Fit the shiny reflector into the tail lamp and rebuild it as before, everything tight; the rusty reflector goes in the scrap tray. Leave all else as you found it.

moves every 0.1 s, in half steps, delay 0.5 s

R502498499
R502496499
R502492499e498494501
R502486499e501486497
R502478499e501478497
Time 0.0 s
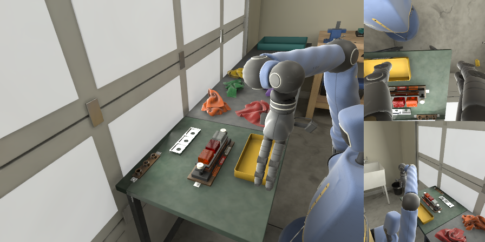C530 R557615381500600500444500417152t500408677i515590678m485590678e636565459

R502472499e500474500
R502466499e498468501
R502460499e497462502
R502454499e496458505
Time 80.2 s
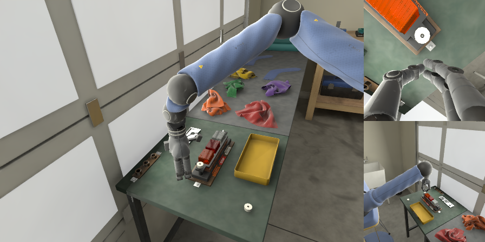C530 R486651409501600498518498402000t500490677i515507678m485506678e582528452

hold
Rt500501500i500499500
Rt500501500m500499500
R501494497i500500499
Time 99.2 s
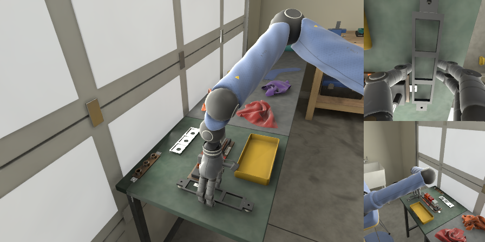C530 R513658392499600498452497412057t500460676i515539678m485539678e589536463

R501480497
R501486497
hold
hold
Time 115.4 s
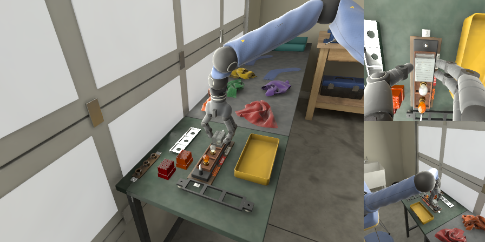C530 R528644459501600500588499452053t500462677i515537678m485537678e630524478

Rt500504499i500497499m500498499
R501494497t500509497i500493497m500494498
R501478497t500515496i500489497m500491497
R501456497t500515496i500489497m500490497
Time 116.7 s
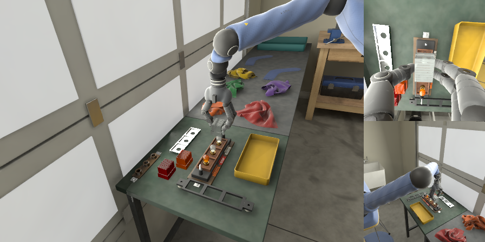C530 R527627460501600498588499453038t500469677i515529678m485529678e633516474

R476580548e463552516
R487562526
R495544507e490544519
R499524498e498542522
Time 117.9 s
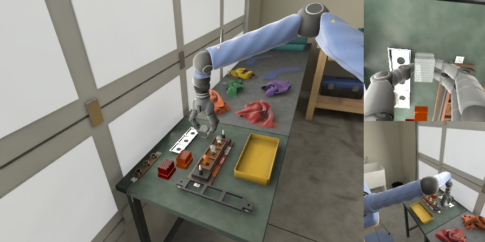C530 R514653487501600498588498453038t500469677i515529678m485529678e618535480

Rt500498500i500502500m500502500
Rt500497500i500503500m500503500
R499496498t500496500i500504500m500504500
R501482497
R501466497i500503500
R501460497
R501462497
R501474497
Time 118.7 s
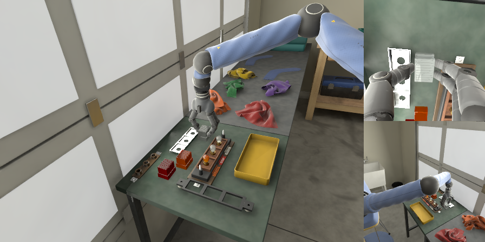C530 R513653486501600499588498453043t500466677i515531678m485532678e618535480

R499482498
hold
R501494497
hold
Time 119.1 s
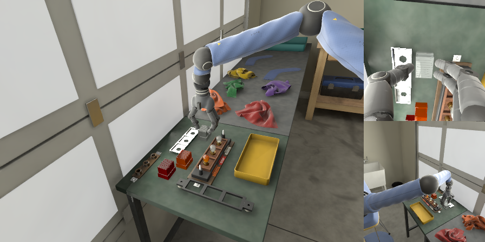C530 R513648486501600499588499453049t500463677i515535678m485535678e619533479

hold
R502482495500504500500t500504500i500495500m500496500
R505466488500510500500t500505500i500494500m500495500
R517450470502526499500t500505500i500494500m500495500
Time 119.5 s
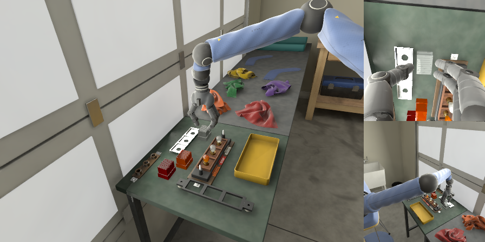C530 R513645487501600499588498453050t500463677i515536678m485535678e619531478

R529446449502546499500t500505500i500495500m500495500e528482501
R534454433500560500500t500503499i500498499m500498499e533474498
R537468427500566500500t500507498i500494498m500495499e531470494
R540482425499568498500t500502500i500498500m500498500e529486502
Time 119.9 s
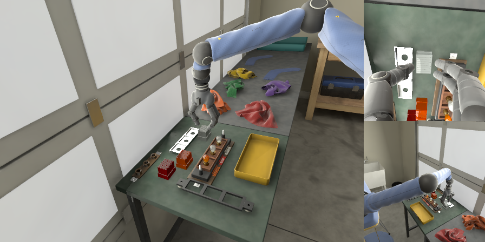C530 R514643486501600498587498451046t500465677i515533678m485533678e619531478

R539492426499566498500t500506499i500495499m500495499e527506512
R532506439497556499500t500498501i500502501m500501501e519518517
R525520454497540499500t500498501i500502501
R513540474499522498500m500502501
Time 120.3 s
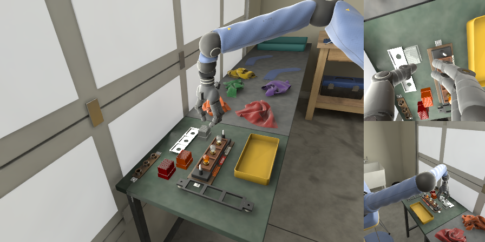C530 R519633475500600499565499424035t500471676i515528678m485528678e626526478

R503556489i500501500
R500550496
R501534497
R501518497
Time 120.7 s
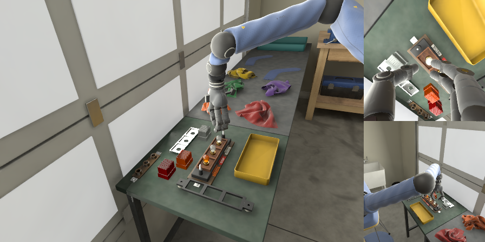C530 R527633462500600499526499403029t500474676i515525678m485525678e632524479

R501510497
R501504497
hold
hold
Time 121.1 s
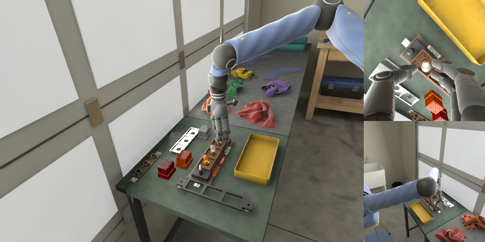C530 R528643459501600498520498402032t500472677i515527678m485527678e631530482

R500496496499500503500t500504500i500496500m500496500
R499498494499498503500t500511500i500488500m500488500
R499498494t500507498i500495499m500495499
Rt500502500i500498500m500498500
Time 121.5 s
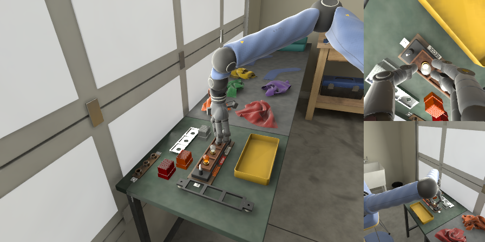C530 R528646459501600498520498402032t500472677i515527678m485527678e630532483

Rt500502499i500499499m500498499
R501496497t500514495i500490497m500489497
Rt500524490i500482494m500481493
Rt500528487i500479492m500479492
Rt500527487
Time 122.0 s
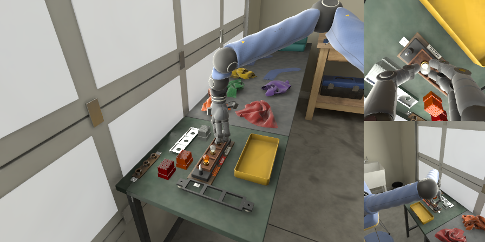C530 R528646459500600498521498402018t500479677i515519678m485519678e631532483

Rm500481492
hold
hold
hold
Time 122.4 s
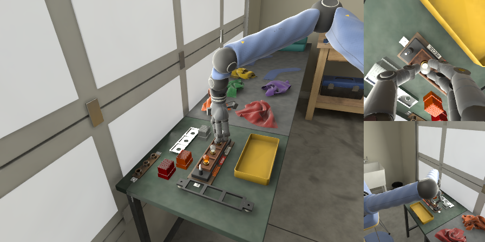C530 R528646459500600498521498402013t500481676i515517677m485516677e631532483

R501496497500498500500
R501496497500486500500e497494495
R500494496502468499500
R498494497502442499500
R498494497500420500500
R497494495501408502500e493480488
R497494495501404502500
R499494494500400500500
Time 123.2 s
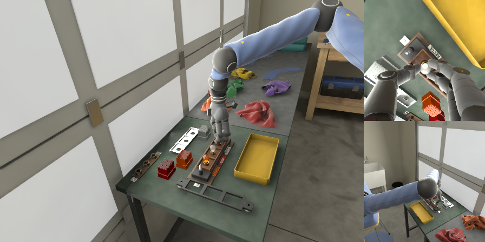C530 R528646459500600498528498404013t500481676i515517677m485516677e631532483

R499494494500400500500e493478483
R499494494501402502500
R499494494501402502500
R499494494501402502500e493476483
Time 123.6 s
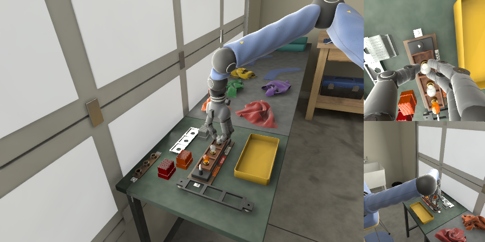C530 R527646459501600498576498435013t500481676i515517677m485516677e630528480

R501494493501402502500
R501488493500416500500
R500474496500454500500e505502502
R496458497e510512510
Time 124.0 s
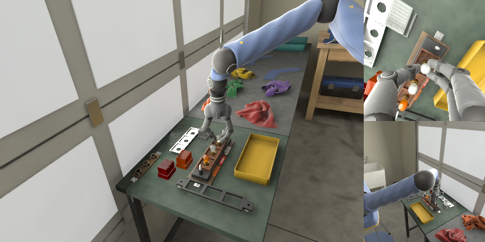C530 R527646458501600499600499503012t500481676i515517677m485516677e628523477

R492450498
R474450494500508500500
R440462490500516500500
R408476487500524500500
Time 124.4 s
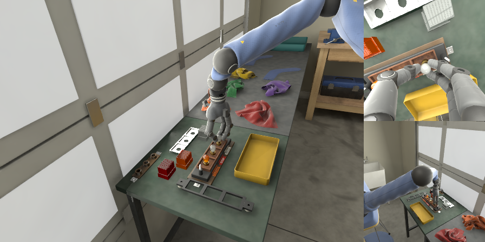C530 R527644458501600500578499562012t500482676i515517677m485516677e628517473

R387488485500530500500
R376492487502532499500
R373496486502532499500
R375500485501532502500e384532443
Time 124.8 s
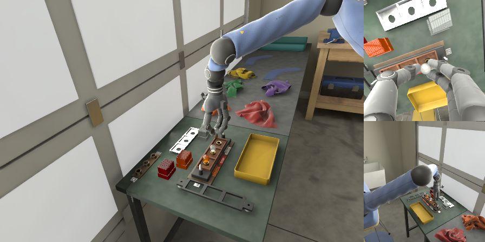C530 R523634457500600500579500561012t500482676i515517677m485516677e628516472

R375506485502532503500e386538440
R376512487502532503500e382550435
R378522486501532502500e380562429
R386532488501530502500e388562423
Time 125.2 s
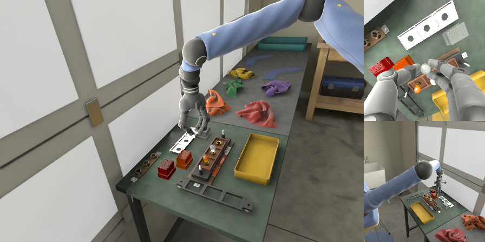C530 R498632455502600499591499542012t500482676i515517677m485516677e607518464

R405540489501524502500e404564430
R433542491504518503500
R466538496
R488528500502504503500
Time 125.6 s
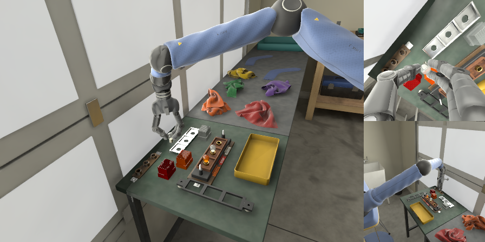C530 R471635453502600499598499520012t500482676i515517677m485516677e582526450

R500518500
R502510499
hold
hold
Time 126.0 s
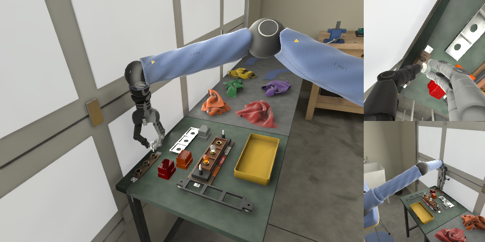C530 R453644451502600499600498504012t500482676i515517677m485516677e562538436

hold
hold
hold
hold
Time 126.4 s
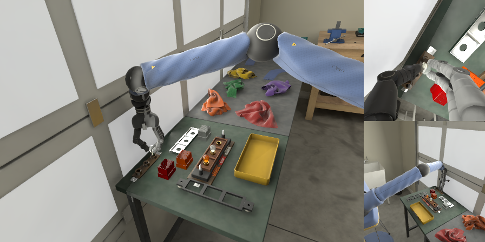C530 R452648451501600499600499503012t500482676i515517677m485516677e561541437

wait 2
R503498498t500522490i500483493m500484493
R504500503t500517493i500487495m500487495
R503504505502498499500t500514494i500490496m500490496
R503506501t500512496i500491497m500492497
R501508497t500510496i500492497m500493497
R501506497t500509497i500493498m500494498
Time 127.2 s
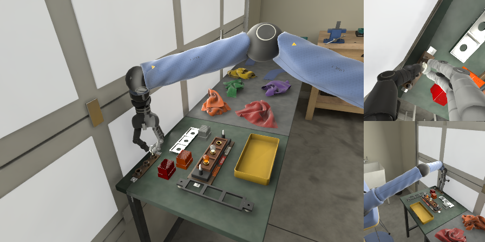C530 R452648451501600499600499503012t500482676i515517677m485516677e561541437

R501506497t500508497
R501506497i500494498m500494498
R501508497m500495498
R501508497t500507497
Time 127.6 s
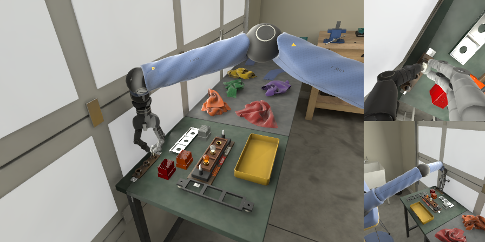C530 R452649452501600500600499504014t500481676i515517677m485517677e561541437

R503506496
R503502496i500494498
Rt500507498m500495499
Ri500495498
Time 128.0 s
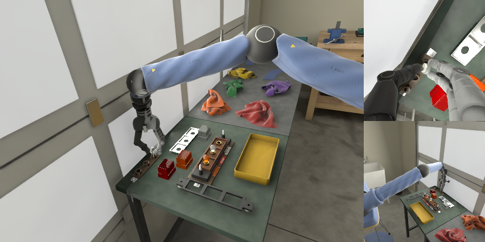C530 R452651452501600500600499504014t500481676i515518677m485517677e561543437

hold
Rt500504499i500497499m500497499
Rt500501500i500499500m500499500
R502498499t500499500i500501500m500501500
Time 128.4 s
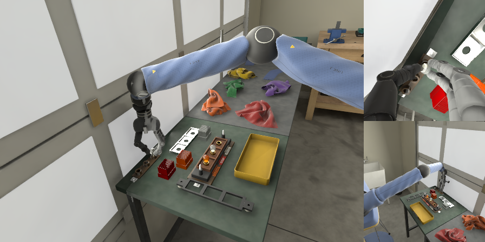C530 R452652452501600500600499504014t500481676i515518677m485517677e561543438

Rt500498500i500503500m500503500
R501498497t500496500i500504500m500504500
Rt500494500i500506500m500508500
Ri500506500m500507500
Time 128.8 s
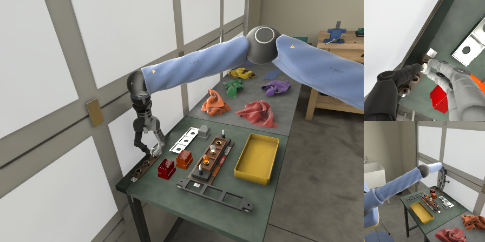C530 R452652452501600500600499504015t500480676i515518677m485517678e561543438

hold
R501490497t500498500
R501474497i500501501
R503452496500502500500
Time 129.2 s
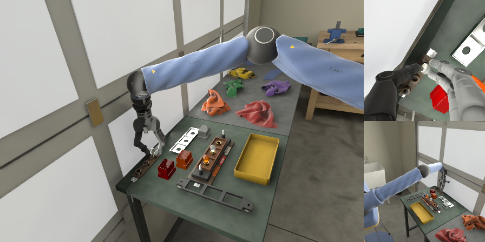C530 R452652452501600500600499504022t500477677i515521677m485520678e561543438

R505426497
R516410496500510500500
R544410494500526500500
R575420490500542500500
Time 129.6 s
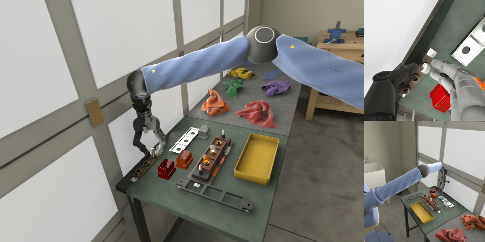C530 R452651452501600500600499504031t500472677i515526677m485526678e561543438

R601436487499558498500
R615452484499568498500e593470576
R619468484499570498500e597480579
R618478482499570498500e596476566
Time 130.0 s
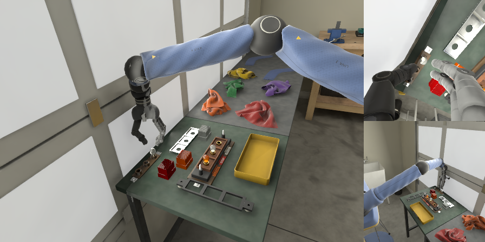C530 R454636452501600500600499498032t500472677i515527678m485526678e563536436

R615488484498570497500e593478556
R614498482496568497500e592474545
R614512482496568497500e592488550
R614522482499568498500e590490542
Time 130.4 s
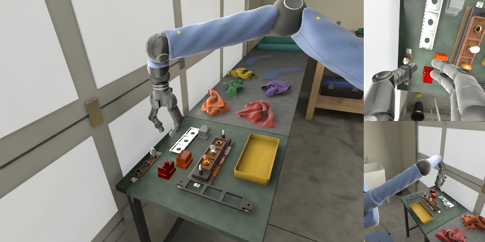C530 R476623449500600500590500456032t500472677i515527678m485526678e583525450

R596540488499556498500e572504538
R574556489496542497500e547526540
R541570491496526497500e516542537
R514576497e492546527
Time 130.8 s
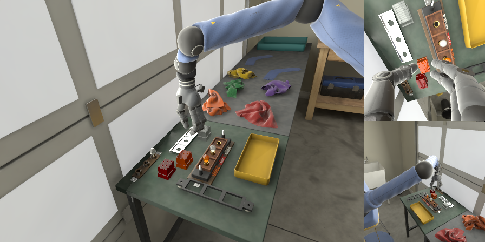C530 R500622446500600499557499418032t500472677i515527678m485526678e605519463

R503564496e485538518
R501544497
R503524496
R501512497
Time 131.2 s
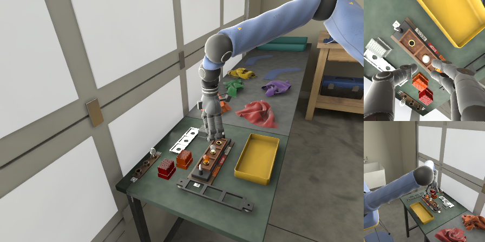C530 R519632444500600498523498403032t500472677i515527678m485526678e621519472

R501506497
hold
hold
hold
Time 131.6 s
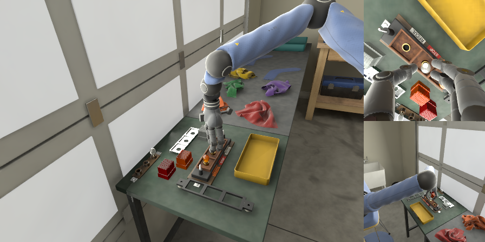C530 R519644444501600498521497402032t500472677i515527678m485526678e619527476

hold
hold
hold
R498496497
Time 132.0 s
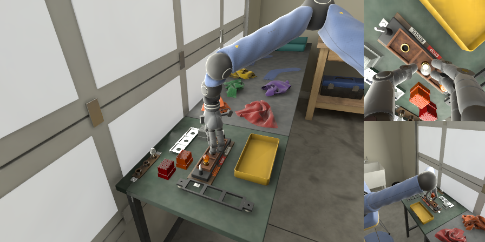C530 R520646444501600497521497402032t500472677i515527678m485526678e619528477

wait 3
R500498496503500501500t500508500i500492500m500493501
R499498494t500503499i500498499m500499500
Rt500508498i500493498m500494499
Rt500503500i500496500m500496500
Rt500503501
Rt500497501i500497501m500496501
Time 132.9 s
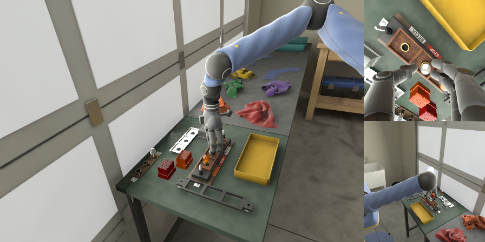C530 R519646443501600497521497402032t500472677i515527678m485526678e619528476

Rt500501500i500498500m500498500
Rt500512496i500491497m500491497
Rt500523490i500484493m500484493
Rt500528486i500479490m500480490
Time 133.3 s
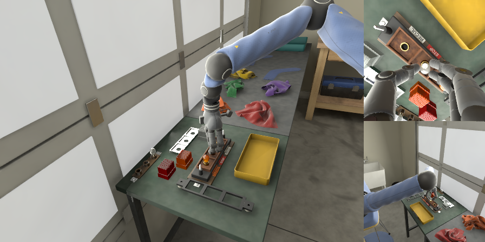C530 R519646443500600499521499402020t500478676i515520677m485521678e618528476

Rm500481491
Rt500527487i500479491m500480492
Rm500481492
R501494497500498500500
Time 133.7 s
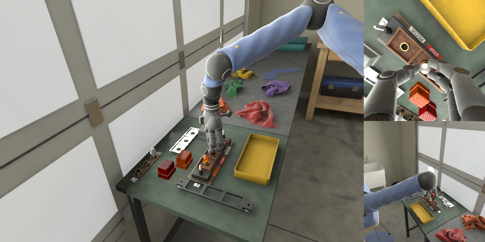C530 R519646443500600499521499402015t500480676i515517678m485517678e618528476

R501494497500486500500
R500494496500468500500
R500494496502442499500e493486488
R498494497502420499500
R498492497500408500500e495476482
R498492497500402500500e497474483
